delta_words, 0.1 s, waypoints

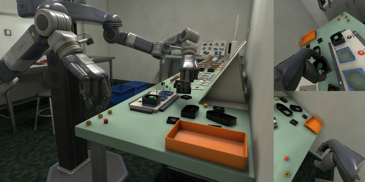R -111 167 483, 0 100 0, 88 0 -47, 23, tips 15 28 124, 24 66 126, 6 66 125, -10 40 66, -22 39 59. L 202 194 794, 0 100 1, 21 -1 98, 55, tips 15 -12 124, 24 -82 125, 6 -82 125, -10 -41 57, -21 -40 52. Base. Camera 267, 0 26 97, 100 0 0

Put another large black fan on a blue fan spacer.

R away 1 open 1t500500500i500500500m500500500r500500500l500500501 L left 3 up 23 away 5 ccw 13 close 14t501477497i499511499m500511498r500501501l501500500 B500500500
